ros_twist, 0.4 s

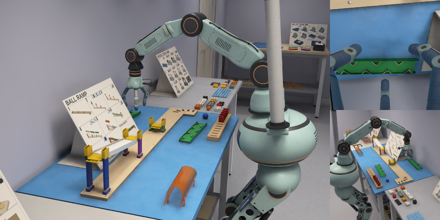R 600 -75 103, -2 3 -100, 56 83 1, 91, tips 0 -53 146, 46 27 147, -46 27 147. Base. Camera -109 1710 679, 28 -91 -30, -95 -30 2

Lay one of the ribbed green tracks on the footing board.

twist: {linear: {x: 0.116, y: -0.117, z: -0.033}, angular: {x: -0.03, y: -0.01, z: 0.00}}
gripper: {position: 0.091}
thumb: {thumb_x: 0.000, thumb_y: 0.000, thumb_z: 0.000}
index: {index_x: 0.000, index_y: 0.000, index_z: 0.000}
middle: {middle_x: 0.000, middle_y: 0.000, middle_z: 0.000}
cmd_vel: {linear: {x: 0.000, y: 0.000}, angular: {z: 0.000}}
